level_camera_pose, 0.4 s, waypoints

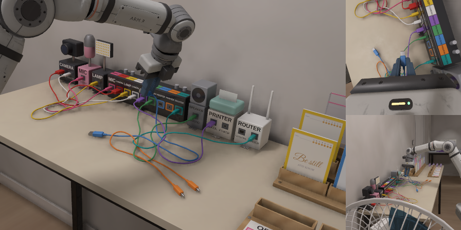R -40 382 1000, -28 91 31, 73 0 68, 14. Camera 508, 3 41 91, 100 -8 0
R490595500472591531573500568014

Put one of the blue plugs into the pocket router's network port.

R508590490490590543597499525000
